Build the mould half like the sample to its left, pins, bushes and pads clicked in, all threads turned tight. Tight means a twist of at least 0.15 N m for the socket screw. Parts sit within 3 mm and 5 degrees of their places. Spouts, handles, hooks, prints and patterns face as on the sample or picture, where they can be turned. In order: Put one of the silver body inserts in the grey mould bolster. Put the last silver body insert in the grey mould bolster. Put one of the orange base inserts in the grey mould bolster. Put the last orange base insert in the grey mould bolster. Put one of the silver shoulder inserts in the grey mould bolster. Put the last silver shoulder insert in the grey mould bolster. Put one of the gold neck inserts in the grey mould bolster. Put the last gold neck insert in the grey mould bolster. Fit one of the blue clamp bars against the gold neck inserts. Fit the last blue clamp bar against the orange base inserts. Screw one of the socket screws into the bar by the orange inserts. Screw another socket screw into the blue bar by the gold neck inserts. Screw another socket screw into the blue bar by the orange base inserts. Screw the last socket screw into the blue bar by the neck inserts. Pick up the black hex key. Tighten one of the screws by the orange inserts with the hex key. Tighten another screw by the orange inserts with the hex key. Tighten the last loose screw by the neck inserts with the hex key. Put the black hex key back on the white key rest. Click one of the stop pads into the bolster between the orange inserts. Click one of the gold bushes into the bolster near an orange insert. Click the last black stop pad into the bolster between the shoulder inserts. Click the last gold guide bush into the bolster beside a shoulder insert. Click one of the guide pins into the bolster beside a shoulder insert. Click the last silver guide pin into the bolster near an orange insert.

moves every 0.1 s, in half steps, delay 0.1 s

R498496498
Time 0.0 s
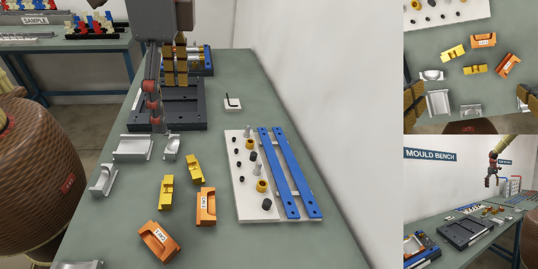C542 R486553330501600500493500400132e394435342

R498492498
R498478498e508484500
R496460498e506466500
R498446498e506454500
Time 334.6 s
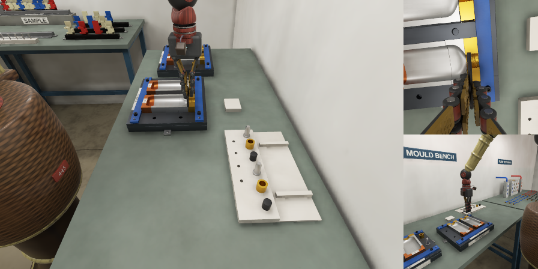C542 R485592409502600498600498505005e422442379

R362498489500408502500
R364498489500408502500e440466500
R366498489500410502500e442470502
R380504488500420502500
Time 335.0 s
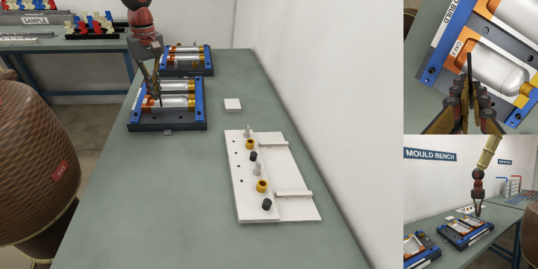C542 R453591407503600499571499570005e405431378

R398512490500434502500
R430514494500454502500
R458512496500472502500
R482506496500488502500
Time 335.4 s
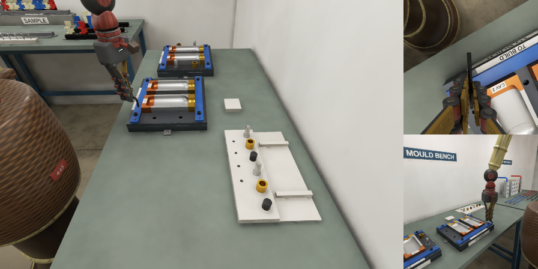C542 R435594405503600500536499593005e399430379

R494500498500496500500
hold
hold
R498498494500498500500
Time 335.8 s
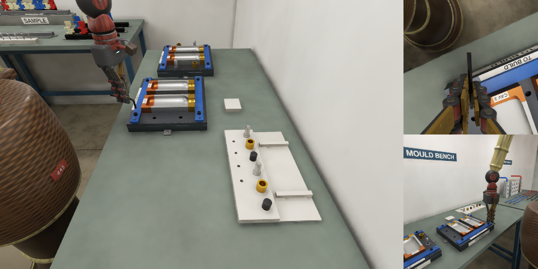C542 R434595405503600500533499594005e399430379

R498498490500494500500
R498500484502490500500
R496502480502488500500
R496506480500488500500
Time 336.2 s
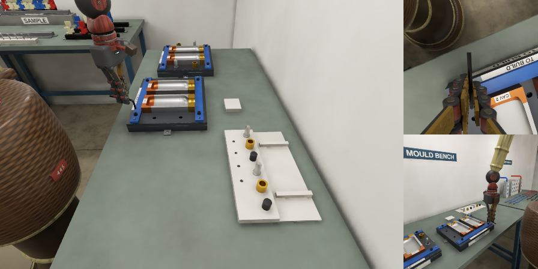C542 R434595403503600500528499596005e400430378

R498506486500490498500
hold
R498500496
R498500498
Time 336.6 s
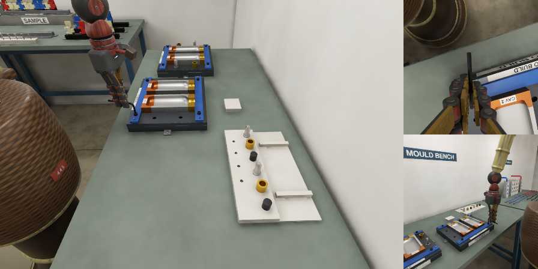C542 R434597401503600501523499597005e400430378

R498502498
R498502498
R498502498
R498500498500500500500
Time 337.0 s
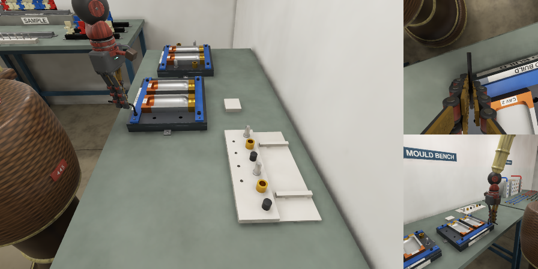C542 R434598401503600501523499597005e401431378

hold
hold
R500498500500506500500
R500500504500516502500
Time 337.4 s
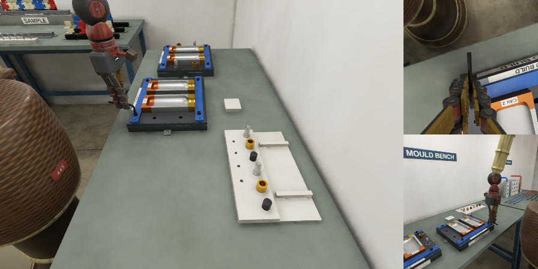C542 R434598401503600500523499597005e401431378

R502500508500532502500
R504500512500548500500
R506500514502560498500
R510500516502568498500
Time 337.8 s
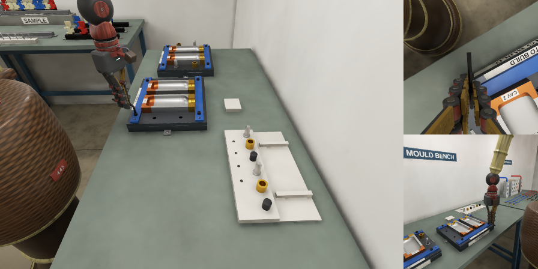C542 R435599404503600499552499585005e402432380

R514498514502572500500
R516498514500574500500
R516498510500574498500
R518498508500572498500
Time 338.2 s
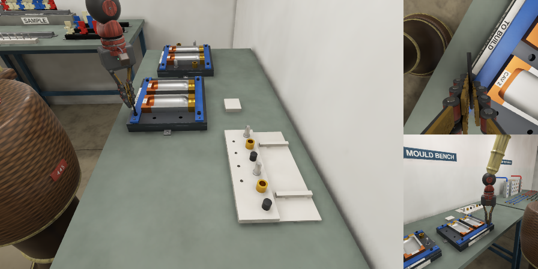C542 R438599407501600498588500548005e404434382

R518498506502572498500
R520498502502574498500
R520498500500574498500
R520498498500574498500
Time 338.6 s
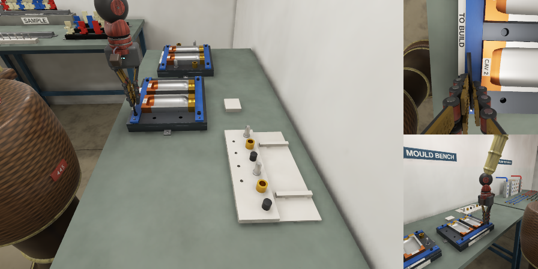C542 R442599408500600498600499499005e406435382

R520498494500574498500
R520498492500574498500
R520498488500576498500
R518498486498576498500
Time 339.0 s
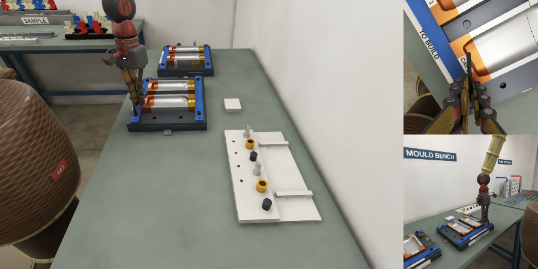C542 R447599407499600498587500451005e408436381

R516498484498578498500
R514498482498576498500
R512498480500570498500
R508498482500562498500
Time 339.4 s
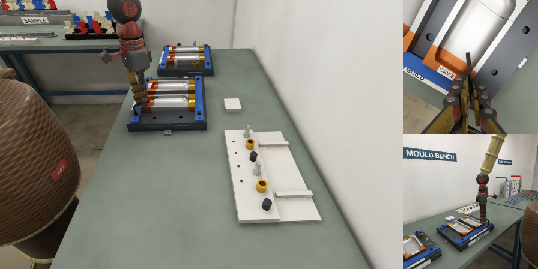C542 R450599404499600498558499418005e410437380

R504498486498548500500
R502498490498532500500
R500498492500520500500
hold
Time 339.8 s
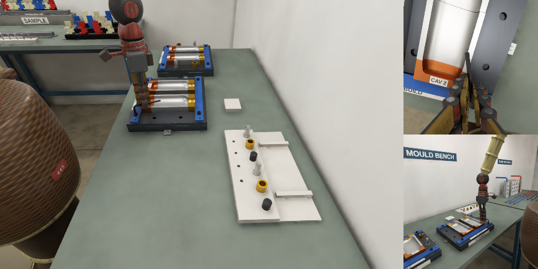C542 R451599402498600498535499406005e410437378

hold
hold
R498498498500498500500
R496498500500488500500
R496498502500484500500
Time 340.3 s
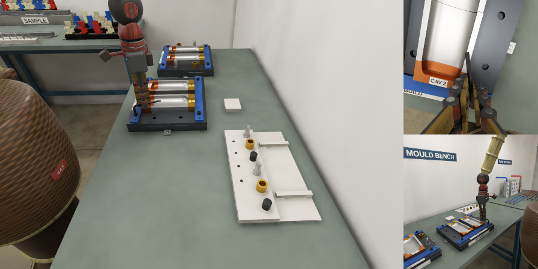C542 R451599402498600498537499407005e410437378

R496498504500482500500
hold
R496496502500494500500
hold
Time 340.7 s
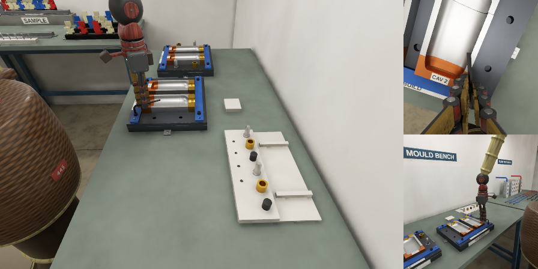C542 R450599403498600498545499411005e410437379

hold
R498496498
hold
R498492498
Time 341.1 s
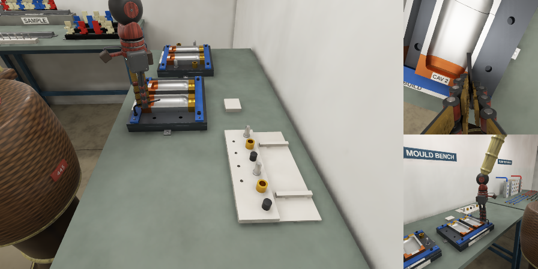C542 R450599403499600497546498411005e410437379

R498490498
R498488498
R498488498
hold
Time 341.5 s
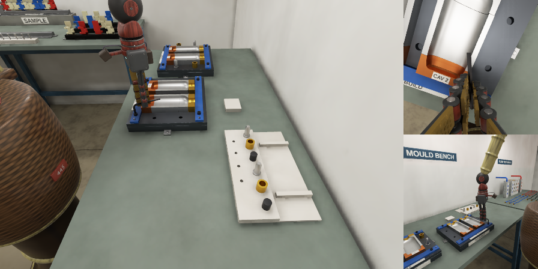C542 R450598403499600498546499411005e409436378

hold
hold
R498496498
hold
R498492498
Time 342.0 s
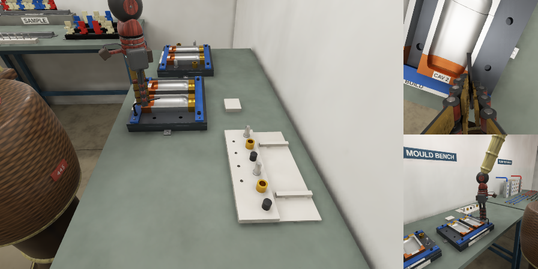C542 R450597403498600498546499411005e409436378

R498486498
R498478500500496500500
R496470504500492500500
R492470514500478500500
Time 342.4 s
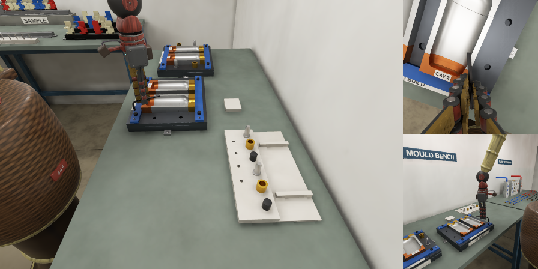C542 R450594403498600498548499412005e407434377

R486480526502458500500
R480492542502436500500
R476496556502418502500
R474496564502406502500
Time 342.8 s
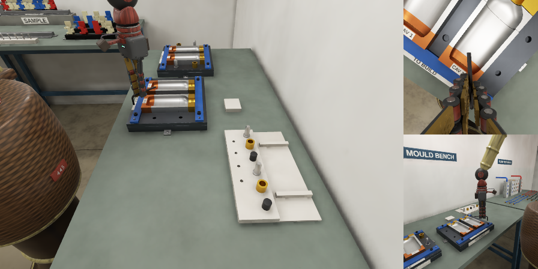C542 R448591410499600498574499433005e404433379

R474496566504400500500
R472496564504398500500
R472496564504400500500
R472496564502400500500
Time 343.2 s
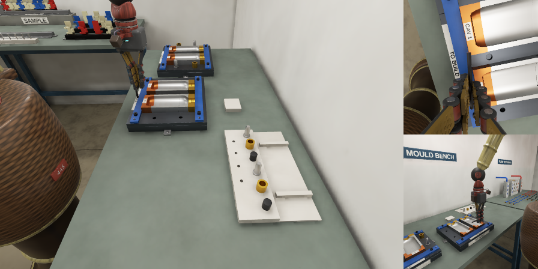C542 R442591426501600499600499506005e400434387

R474498566502398500500
R472498566502398500500
R474496566502400500500
R472496566502400500500
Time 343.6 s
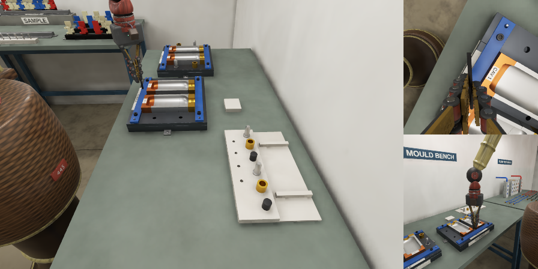C542 R438592438502600499577499563005e398435392

R472496566502400500500
R474500560500406498500
R478508552500420498500
R484514536500440500500
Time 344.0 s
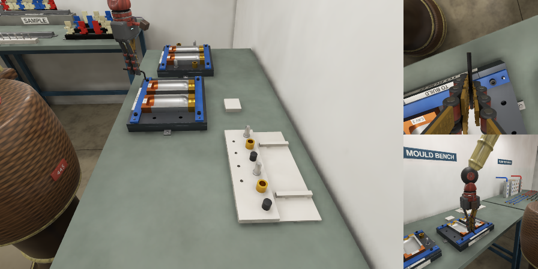C542 R432593453503600500514500599005e395439401

R490514522502462500500
R494508510502480500500
hold
hold
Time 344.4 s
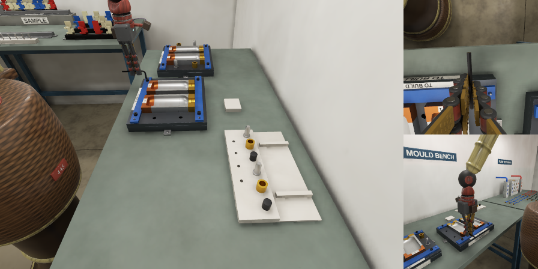C542 R431595456503600501495499600005e395440404

hold
hold
R498500502500492500500
R498502504500486500500
R498506506502480502500
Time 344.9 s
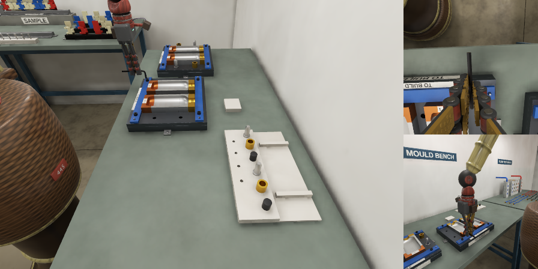C542 R431595457503600501492499600005e396441404

R498508508502478502500
R498504504502484502500
R498500502
R498498498
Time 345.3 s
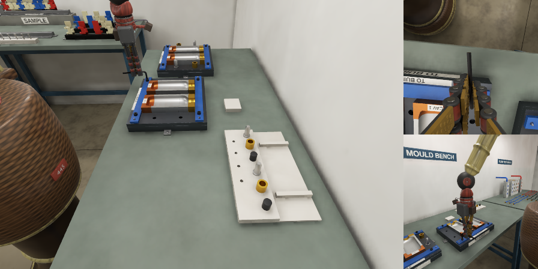C542 R431597458501600502480498598005e397442405

R498500498
R498502498
R498502498
R498500498
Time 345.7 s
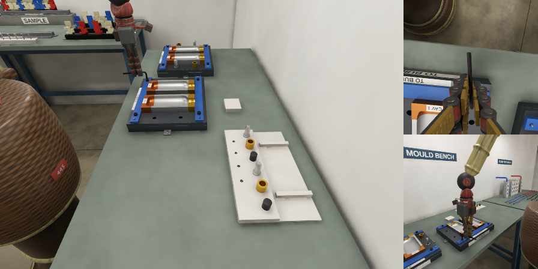C542 R431598458501600502480498598005e397443405

hold
hold
R498498500500506500500
R496500504500516500500
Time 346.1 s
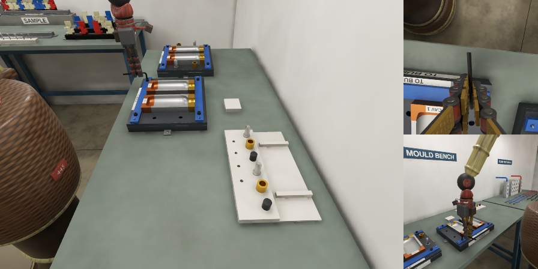C542 R431598458501600502480498598005e397443406

R496500508500532500500
R498500512500546500500
R500498516500560502500
R502498518500568502500
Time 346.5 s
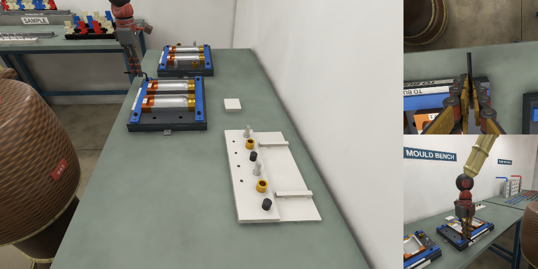C542 R431599461501600501511499599005e397444408

R504500520500574500500
R506500518500574498500
R508500516502574498500
R512498516502574500500
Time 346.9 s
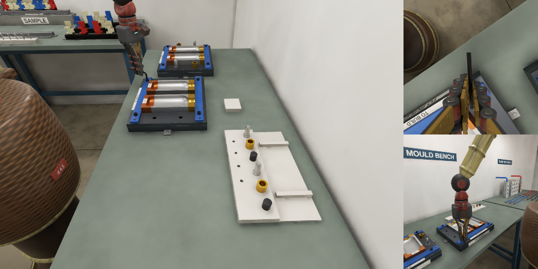C542 R433599465502600500559499581005e397446410

R514498514502574500500
R516498512502574500500
R518498510502574498500
R520498506502576498500
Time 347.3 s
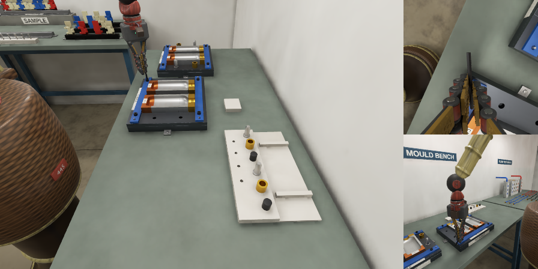C542 R436599468501600499591499542005e399448412

R520498504500576498500
R522498502500576498500
R522498498500578498500
R522498494502578498500
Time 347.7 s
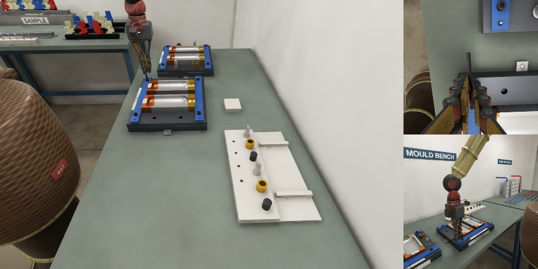C542 R440599469501600498600499498005e401449412

R520498492500578498500
R520498490500578498500
R518498488500572498500
R514498486500564498500
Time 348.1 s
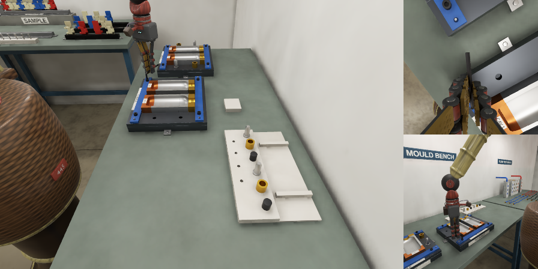C542 R444599468500600498584499446005e404450411

R510498488498548498500
R506500490498534500500
R504500492500520500500
hold
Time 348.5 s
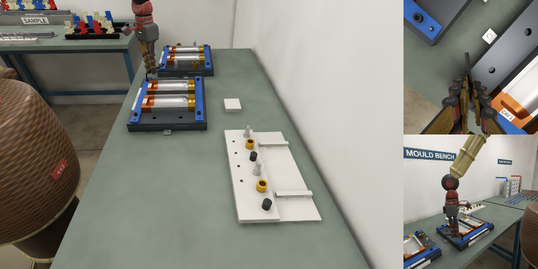C542 R446599467500600498571499430006e405451411

hold
R500498496498498500500
R496498498500488500500
R494498500500482500500
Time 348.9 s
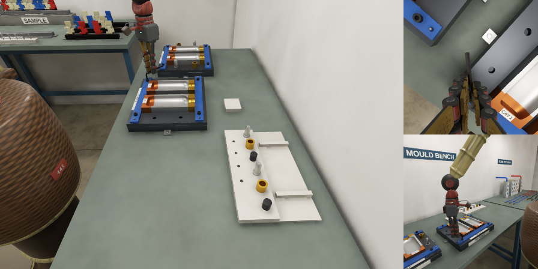C542 R446599467500600498574498433005e405451411

R494498500500482500500
R494498500500486500500
hold
hold
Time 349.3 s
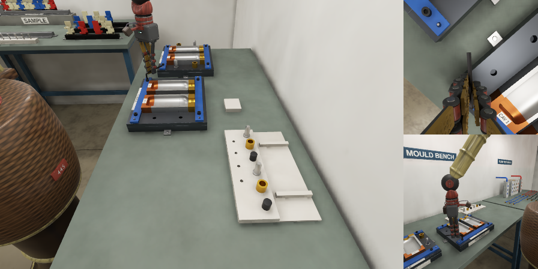C542 R445599467500600498580499440005e404451411

hold
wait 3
R498494498
R498490498
R498486498
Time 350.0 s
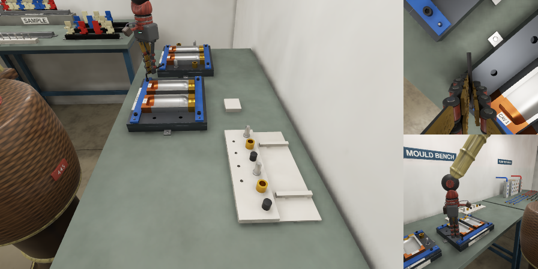C542 R445599467501600498580498440005e404450411

R498486498
R498490498
hold
hold
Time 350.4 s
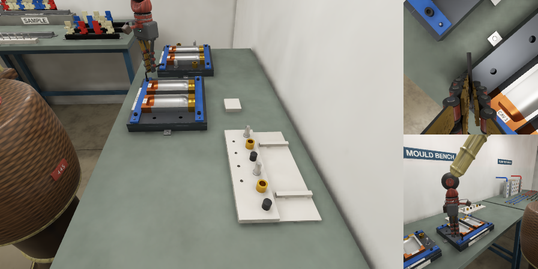C542 R445597467500600498580499440005e404450411

R498496498
R498494498
R498488498
R498482498
R502474498500494500500
R508470496500484500500
